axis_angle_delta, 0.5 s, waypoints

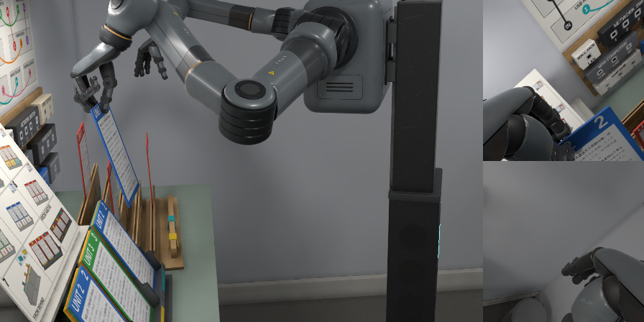R 723 -394 357, 0 0 -100, 91 -42 0, 96, tips 17 -13 122, 29 106 123, 6 107 125, -18 107 121. L 505 347 413, -9 -3 -100, -96 -27 9, 0, tips 16 -40 123, 24 -53 124, 6 -53 124, -14 -42 56. Base. Camera -176 1572 689, 29 -92 -28, -96 -29 -4

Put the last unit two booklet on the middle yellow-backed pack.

right position: 0.0 0.0 0.0; rotation: -0.83 -0.54 -0.16 0.1
left position: -4.0 16.2 -9.7; rotation: -0.33 0.92 0.21 14.8; thumb: 0.5 -3.1 -1.7; index: -0.1 1.7 -0.8; middle: 0.0 1.6 -0.9; ring: 0.0 0.0 0.1
base: 0.0 0.0 0.0
